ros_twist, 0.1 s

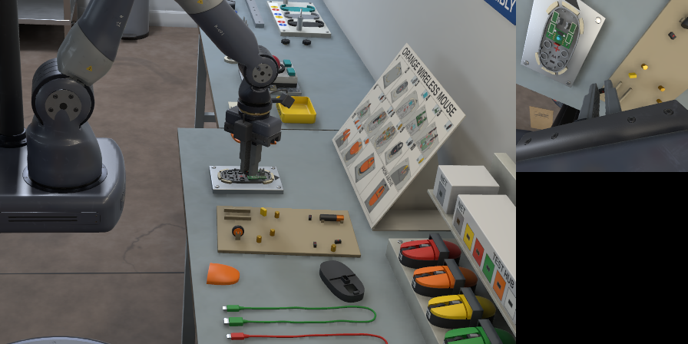R 433 27 888, -1 -1 -100, 73 -69 0, 11. Base. Camera 176 -1511 1697, 16 87 -46, 99 -14 8

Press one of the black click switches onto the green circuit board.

twist: {linear: {x: 0.079, y: 0.191, z: -0.005}, angular: {x: 0.01, y: -0.01, z: 1.23}}
gripper: {position: 0.000}
cmd_vel: {linear: {x: 0.000, y: 0.000}, angular: {z: 0.00}}
